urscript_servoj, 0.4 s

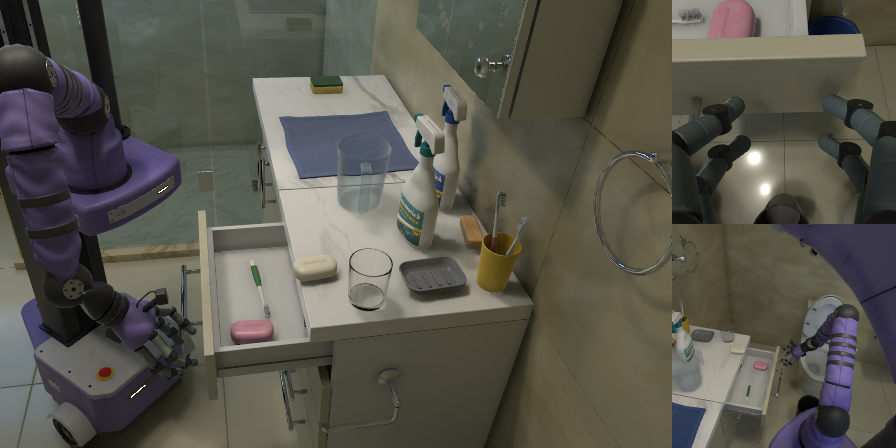R joints 49 51 8 107 63 41 -55, 526 -201 54, 47 47 -74, 71 -71 0, 61, tips 18 -38 147, 18 38 147, -18 38 147, -18 -38 147. Torso joints 482. Camera 1142 -719 937, -41 69 -60, 83 55 6
servoj([0.8541, 0.8965, 0.1409, 1.8598, 1.1015, 0.7152, -0.9540])
rq_move(132)
set_thumb([0.018, -0.038, 0.147])
set_index([0.018, 0.038, 0.147])
set_middle([-0.018, 0.038, 0.147])
set_ring([-0.018, -0.038, 0.147])
set_torso([0.482])

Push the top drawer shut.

servoj([0.8306, 0.9317, 0.2053, 1.8427, 1.1716, 0.6804, -0.9758])
rq_move(134)
set_thumb([0.018, -0.039, 0.147])
